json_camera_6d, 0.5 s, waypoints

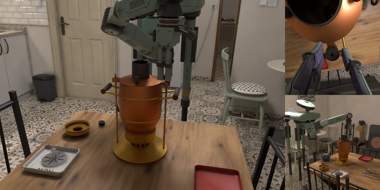R 80 -72 824, -1 93 36, 42 -32 85, 37. Base. Camera 522, 1 -94 -35
{"arm": {"position": [0.080, -0.072, 0.824], "rotation": [-0.909, -0.156, 0.387, 0.417, -0.321, 0.850], "gripper": 0.037}, "base": [0.000, 0.000, 0.000]}

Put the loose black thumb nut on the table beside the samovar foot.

{"arm": {"position": [0.080, -0.071, 0.824], "rotation": [0.065, -0.353, 0.933, 0.998, 0.028, -0.058], "gripper": 0.037}, "base": [0.000, 0.000, 0.000]}
